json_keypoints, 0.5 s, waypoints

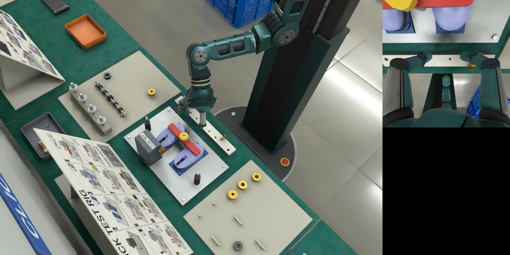R 352 -42 45, 0 0 -100, -50 -87 0, 66, tips 0 -42 153, 36 21 153, -36 21 153. Base. Camera 810 405 1051, -35 -37 -86, -76 65 3
{"arm": {"points": [351.6, -42.0, 165.2, 373.5, -4.8, 45.2, 330.4, -79.5, 45.1], "thumb": [0.0, -41.7, 152.8], "index": [35.5, 20.5, 152.8], "middle": [-36.0, 20.8, 152.7]}, "base": [0.0, 0.0, 0.000]}

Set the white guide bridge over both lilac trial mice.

{"arm": {"points": [353.0, -41.1, 129.9, 373.9, -3.8, 9.8, 331.3, -78.9, 10.1], "index": [35.6, 20.6, 152.8], "middle": [-35.8, 21.2, 152.6]}}
